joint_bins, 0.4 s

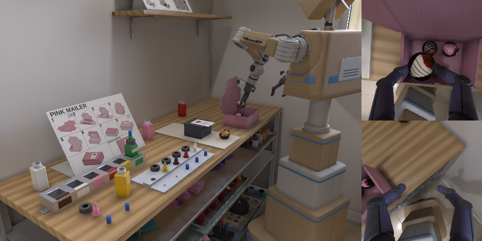R joints 101 15 -120 121 -71 -33 -55, 411 -176 155, 50 -3 -87, -30 -94 -14, 67, tips 0 -42 146, 0 41 147. L joints 102 1 -123 98 -67 -8 -52, 416 146 132, 28 16 -95, 52 -85 1, 43, tips 0 30 146, 0 -30 147. Torso joints 574. Base. Camera -802 1346 578, 81 -50 -31, -53 -85 -1

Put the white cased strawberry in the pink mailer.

128 128 128 128 128 128 128 135 128 128 128 128 128 128 119 99 127 97 144 124 73 58 128 128 128 128 128 128 128 128 128 128
